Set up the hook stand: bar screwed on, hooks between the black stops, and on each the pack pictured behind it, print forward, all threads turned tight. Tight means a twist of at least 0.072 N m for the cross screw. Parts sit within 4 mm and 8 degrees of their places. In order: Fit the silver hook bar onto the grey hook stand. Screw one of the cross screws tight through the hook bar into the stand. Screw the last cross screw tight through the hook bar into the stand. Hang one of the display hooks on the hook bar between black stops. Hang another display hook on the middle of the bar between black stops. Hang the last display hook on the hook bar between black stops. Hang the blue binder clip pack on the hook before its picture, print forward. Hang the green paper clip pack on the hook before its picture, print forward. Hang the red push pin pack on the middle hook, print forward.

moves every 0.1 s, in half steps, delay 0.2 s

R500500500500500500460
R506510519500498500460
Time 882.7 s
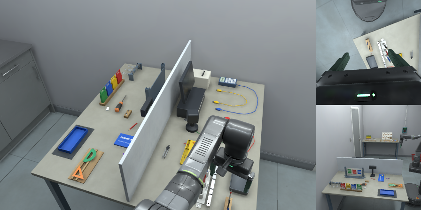C540 R552694377500600500418500558110e492629307

R518524547500494500460
R527536572500492500500
R532544587500490502460
R533546591502490502460
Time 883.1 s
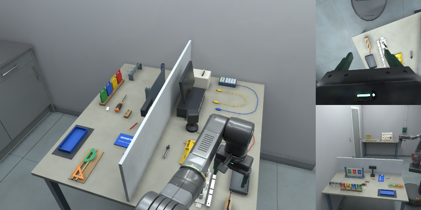C540 R555699386500600500416500555070e497628315

R534546593502490502476
R533544591503490504500
R533546591503490505500
R533546591506490507500
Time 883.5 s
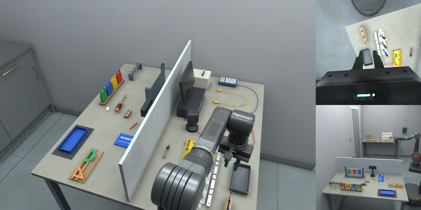C540 R563709406498600500412498548025e508631335

R531546592506490507500
R531544590506490509500
R529544590507492513500
R527550588509492514500
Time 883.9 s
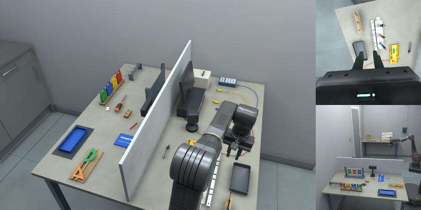C540 R570720427491600503409491541025e519638355

R523560583509492514500
R515570570507494513500
R504582558506494509500
R494582540503496505500
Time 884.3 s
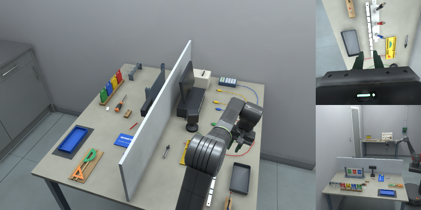C540 R575733445480598507409479535025e529650372

R488570521
R491546508502500502500
R496516501
hold
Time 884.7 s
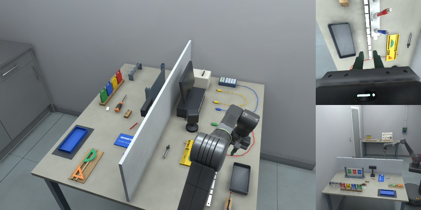C540 R574749452477597508409476533025e532657380

hold
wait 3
R497498496
hold
hold
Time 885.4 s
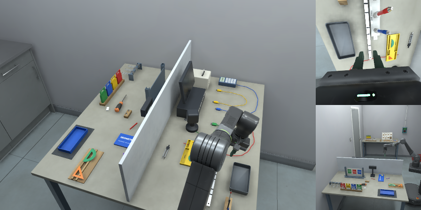C540 R574749452477597508409475533025e532657380

R498502498
R494522499
R488546500
R482566504
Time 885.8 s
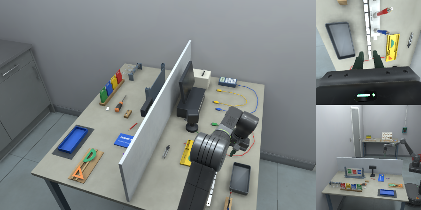C540 R573751451477597508409475533025e532657380

R478576504
R478578504
R480576504
R484562503
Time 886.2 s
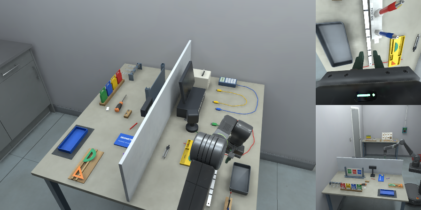C540 R569767453477597508409475533025e533662385

R488544502
R494522501
R498506498
hold
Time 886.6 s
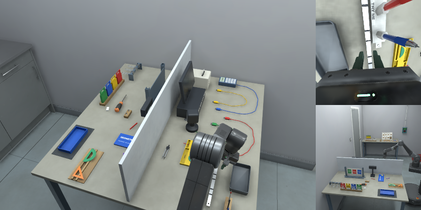C540 R567778454477597508409475533025e533666389

hold
R496518501
R490536502
R490538502
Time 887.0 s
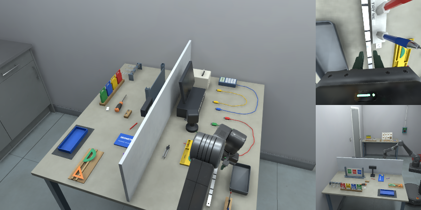C540 R566779454477597508409475533025e533667390

R492530500
R494526499
R494522501
R496512501
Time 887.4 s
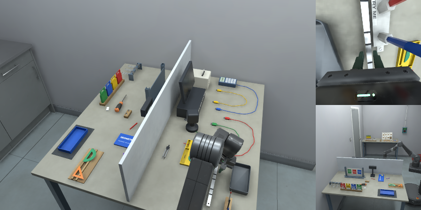C540 R564787454477597508409475533025e534670393

hold
hold
R500498498500500500474
R500498498
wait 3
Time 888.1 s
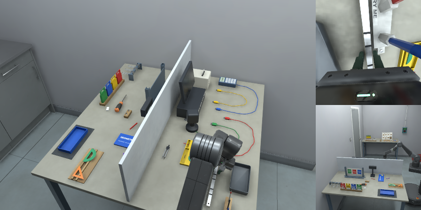C540 R564789455477597508409475533025e534671394

hold
R500498498
hold
hold
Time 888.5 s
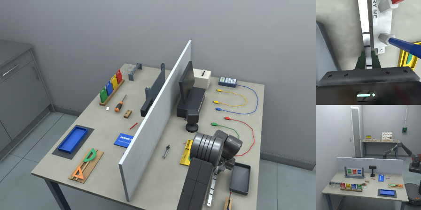C540 R564789455477597508409476533015e534671394

R505474497
R511446494
R516420490500500498500
R518404490499500496500
R517394492496500491500
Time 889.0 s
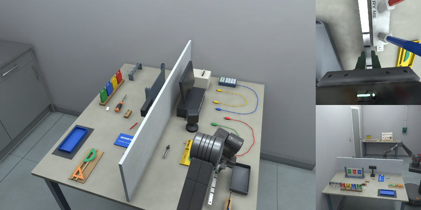C540 R566781454477597508409476533015e533666389

R511392494495500487500
R505390497494500483500
R505390493492498481500
R507392484492494483500
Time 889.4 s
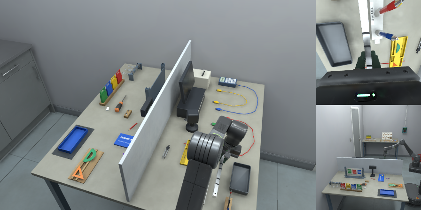C540 R569758453485599506407484533015e528656381

R511394475495486485500
R514400458498476488500
R517408443498466492500
R519414433499460496500
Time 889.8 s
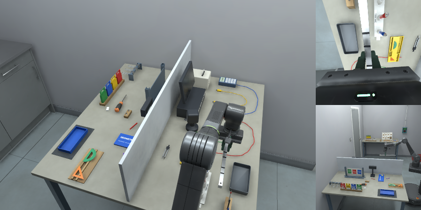C540 R571735449497600501403497526015e522648373

R520420428500456500500
R521424424500454500500
R522426420498452500500
R522426418498450500500
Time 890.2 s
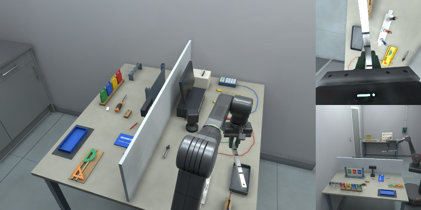C540 R575716434500600501400500495015e520640359

R522428418500450500500
R522430418500448500500
R521432416498448498500
R523434415498448498500
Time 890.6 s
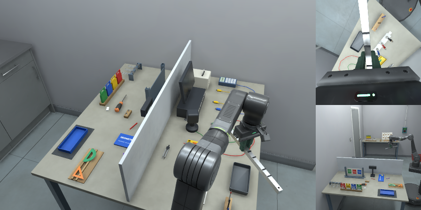C540 R580701417499600501409500458015e518635347

R522438418500448500500
R518446429500456500500
R515458444500466498500
R508478470500480498500
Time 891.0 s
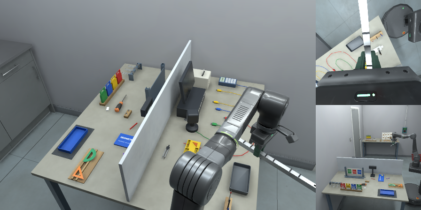C540 R585687399499600501433500426015e515632337

hold
hold
hold
hold
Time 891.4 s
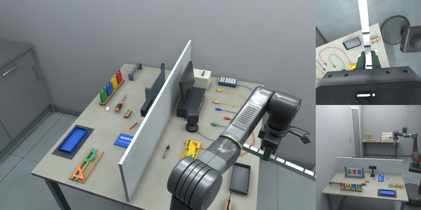C540 R587683393500600500443500418015e515632336

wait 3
B500501500
B498503499
B496507498
B495511496
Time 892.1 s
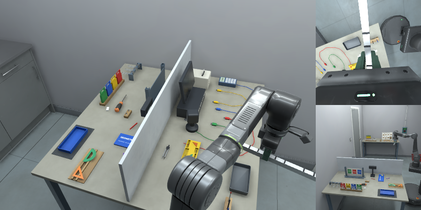C540 R587683394500600500442500418015e514632336

B493515495
R496498501 B491519494
B490522493
B488525491
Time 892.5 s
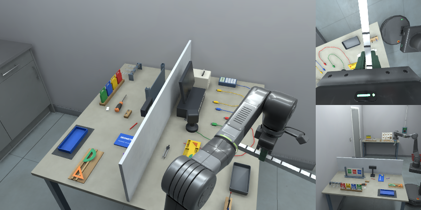C540 R582683393500600500441500419015e508632337

B486528490
B485532490
B484536489
B482539487
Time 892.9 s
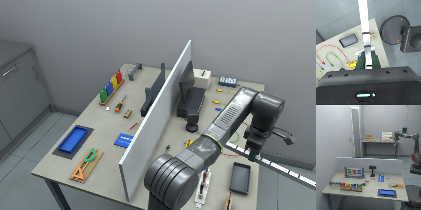C540 R572683393500600500439500421015e495632338

B480542486
B479544485
B478547484
B477550484
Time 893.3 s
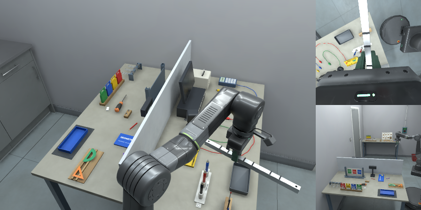C540 R556683393500600500436500423015e477632342

B476552483
B475555482
B474557481
B473559480
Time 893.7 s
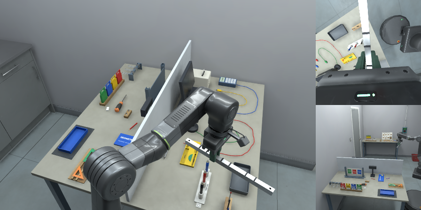C540 R536683394500600500432500427015e454632347

B472560480
B471562480
B470564479
B470565478
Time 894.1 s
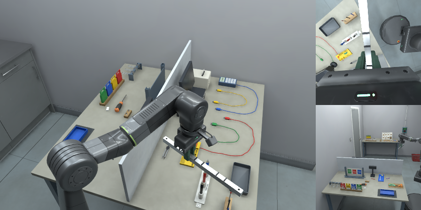C540 R513683397500600500428500431015e428632355

B470566478
B470567478
B469567478
B469567478
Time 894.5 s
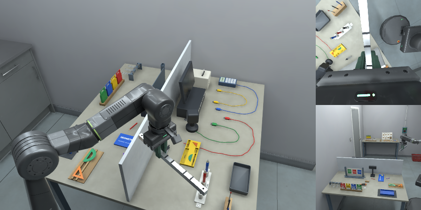C540 R488683401500600500423500436015e400632365

B469568478
B469568478
B469568478
B469567478
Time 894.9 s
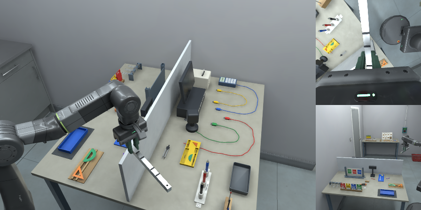C540 R463683407500600500419500441015e372632378

B469567478
B470566478
B471565478
B471563479
